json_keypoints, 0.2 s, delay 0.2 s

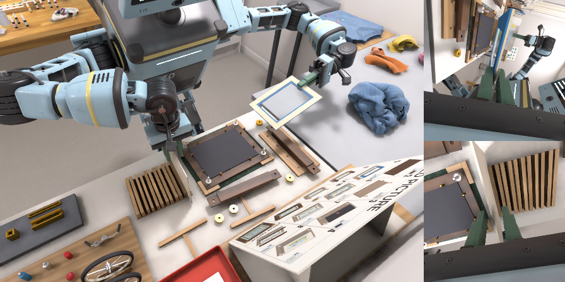R 462 -174 143, 0 1 -100, -7 -100 -1, 26. L 431 349 159, 1 -96 -27, 1 -27 96, 7. Base. Camera 904 -303 706, -57 33 -75, 52 86 -1
{"right": {"points": [462.4, -175.4, 263.2, 463.6, -151.5, 143.4, 460.4, -197.1, 143.0]}, "left": {"points": [430.0, 464.7, 191.4, 430.8, 345.5, 171.9, 430.6, 352.9, 145.8]}, "base": [0.0, 0.0, 0.000]}

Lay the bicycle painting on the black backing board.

{"right": {"points": [462.4, -175.4, 263.1, 462.7, -164.3, 143.2, 461.3, -184.3, 143.0]}, "left": {"points": [429.8, 464.8, 191.5, 430.7, 345.6, 172.3, 430.5, 352.9, 146.2]}, "base": [0.0, -0.1, 0.000]}
